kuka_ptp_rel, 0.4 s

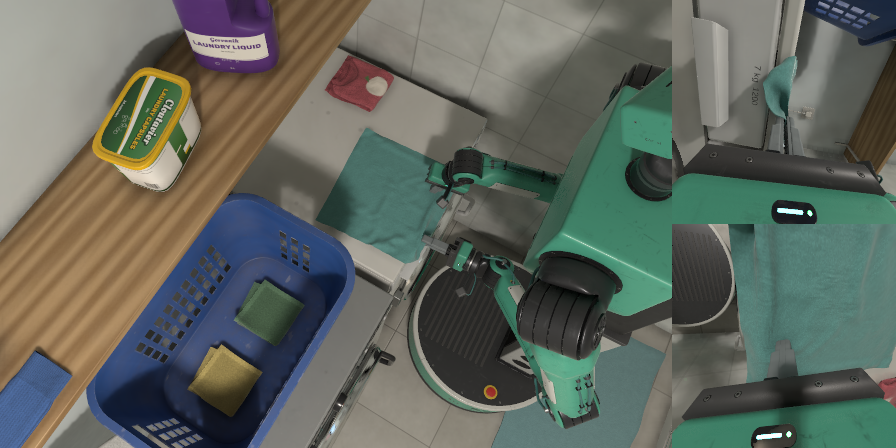R joints -13 1 -24 120 -11 -93 98, 389 -116 16, 28 -2 -96, 94 23 27, 0. L joints -28 6 -42 95 -118 -48 22, 341 32 4, 100 2 -7, 7 0 100, 3. Torso joints 809. Base. Camera 293 577 1403, 19 -31 -93, -87 -49 -2

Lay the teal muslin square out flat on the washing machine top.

L: PTP_REL {A1 0.02, A2 0.27, A3 0.20, A4 0.24, A5 0.22, A6 0.20, A7 0.02}
L: GRIP(5.8)
